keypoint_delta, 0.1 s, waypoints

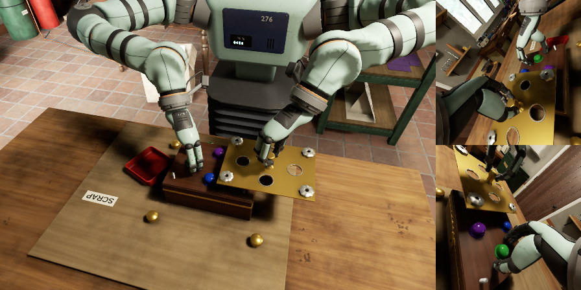R -64 457 422, 0 100 0, 31 0 -95, 43, tips 13 12 105, 20 67 106, 5 67 105. L 96 406 379, -1 100 1, 80 0 60, 12, tips 13 -28 104, 19 -54 105, 3 -51 103. Base. Camera 558, -1 70 71, 100 2 0

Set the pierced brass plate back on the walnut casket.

R490476519502500496500500505t499498500i500500500m500500500 L494498502490499493509500507t501484494i499509497m501506497 B500500500
